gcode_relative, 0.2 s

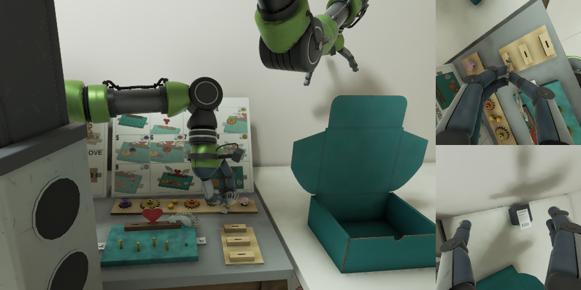R 729 -423 348, 56 -20 -81, 21 -91 37, 126, tips 0 -75 146, 12 74 147, -12 74 147. L 282 -205 102, 23 -31 -92, -95 15 -29, 0, tips 0 7 145, 12 -7 146, -12 -7 146. Base. Camera -356 -356 463, 91 24 -33, 27 -96 3

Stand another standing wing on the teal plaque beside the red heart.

T2 G91 G1 X-12.1 Y14.0 Z3.3 A-0.8 B-4.4 C-12.4 S0.4
